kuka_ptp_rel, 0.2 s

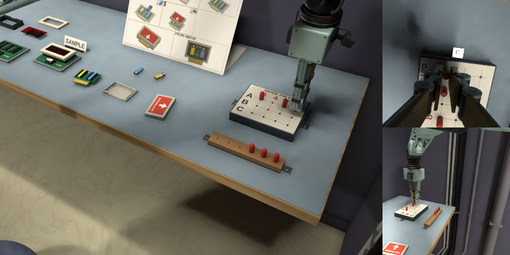R joints -48 72 38 0 71 48, 766 803 904, 0 0 -100, 0 -100 0, 11. Torso joints 165. Camera 891 49 1514, -38 60 -70, 86 51 -3

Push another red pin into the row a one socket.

PTP_REL {A1 0.00, A2 0.20, A3 -0.05, A4 0.00, A5 -0.13, A6 0.00}
GRIP(21.6)
